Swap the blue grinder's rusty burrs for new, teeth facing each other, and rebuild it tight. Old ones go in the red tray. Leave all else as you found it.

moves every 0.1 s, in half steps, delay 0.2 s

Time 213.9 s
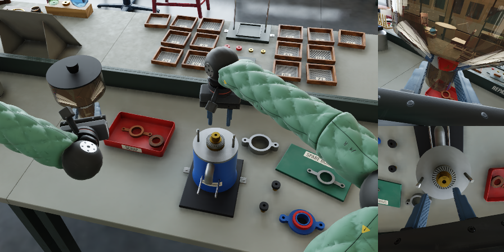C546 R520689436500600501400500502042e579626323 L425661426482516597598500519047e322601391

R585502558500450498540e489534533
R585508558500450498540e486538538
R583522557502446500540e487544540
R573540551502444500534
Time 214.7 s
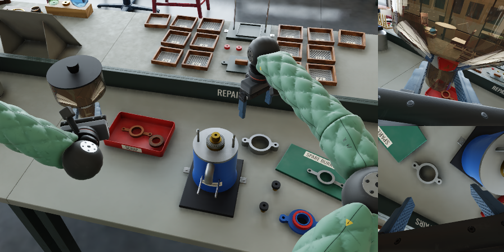C546 R550705457500600500426500432101e578641332 L425661426482516597598500519047e322600391

R522600513500450500500
R520598516502450500500e487562532
R520598514502452500500e485562532
R519588512500456500500e482556529
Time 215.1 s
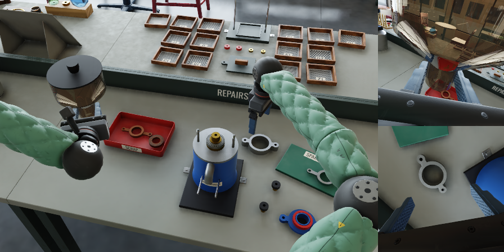C546 R554723460499600500451500413101e578653336 L425661425482516597598500519047e322600391

R516568509500466500500e482550529
R510544506502476500500e484538526
R503522503502488500500e486530520
hold
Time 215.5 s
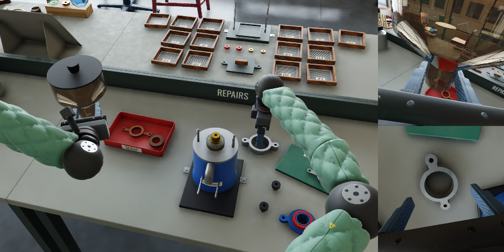C546 R558739463499600500474500403101e577661338 L425661426482516597598500519047e321600391

hold
hold
hold
hold
hold
